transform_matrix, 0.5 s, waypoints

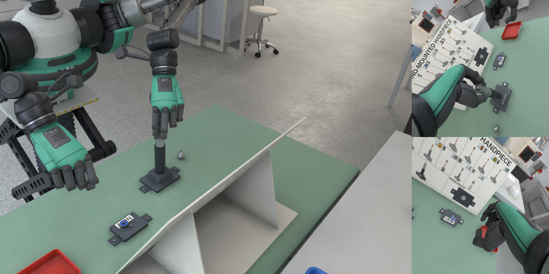R 530 -235 152, 3 7 -100, 100 0 3, 11, tips 17 28 106, 18 66 107, 6 43 75, -9 40 66, -21 39 60. L 501 11 158, 0 -1 -100, -77 64 -1, 16, tips 15 -29 124, 24 -59 126, 7 -61 126, -10 -40 66, -22 -39 60. Base. Camera 1066 -528 656, -51 66 -55, 76 64 6
right matrix: -0.005 1.000 0.029 0.530 0.998 0.003 0.069 -0.235 0.069 0.029 -0.997 0.152; gripper: 0.011; thumb: 0.017 0.028 0.106; index: 0.018 0.066 0.107; middle: 0.006 0.043 0.075; ring: -0.009 0.040 0.066; little: -0.021 0.039 0.060
left matrix: -0.638 -0.770 -0.002 0.501 -0.770 0.638 -0.013 0.011 0.011 -0.006 -1.000 0.158; gripper: 0.016; thumb: 0.015 -0.029 0.124; index: 0.024 -0.059 0.126; middle: 0.007 -0.061 0.126; ring: -0.010 -0.040 0.066; little: -0.022 -0.039 0.060
base: 0.000 0.000 0.000

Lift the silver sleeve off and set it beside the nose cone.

right matrix: -0.006 0.999 0.034 0.530 0.998 0.004 0.068 -0.235 0.068 0.034 -0.997 0.153; index: 0.017 0.066 0.108; middle: 0.006 0.044 0.075; ring: -0.010 0.040 0.066
left matrix: -0.638 -0.770 -0.002 0.501 -0.770 0.638 -0.013 0.011 0.011 -0.007 -1.000 0.208; gripper: 0.000; thumb: 0.015 -0.039 0.122; index: 0.023 -0.053 0.124; middle: 0.006 -0.057 0.124; ring: -0.010 -0.040 0.062; little: -0.021 -0.039 0.057
